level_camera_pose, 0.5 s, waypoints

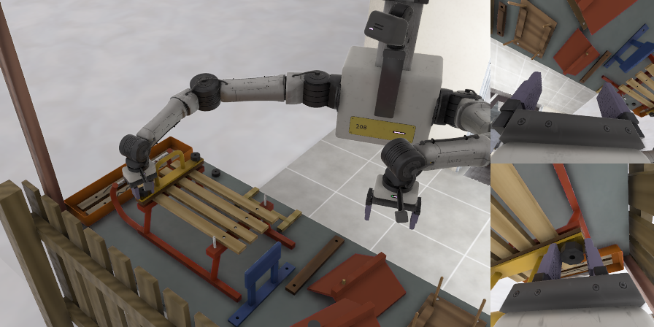R -357 1096 1266, 0 100 0, -81 0 -58, 40. L 334 862 888, 0 100 0, -95 0 31, 94. Base. Camera 1298, -1 62 79, 100 2 0
R411774566500600500419500442040 L583716472500600500405500531094 B500500500

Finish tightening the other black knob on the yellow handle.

R412752569499600499431499428044
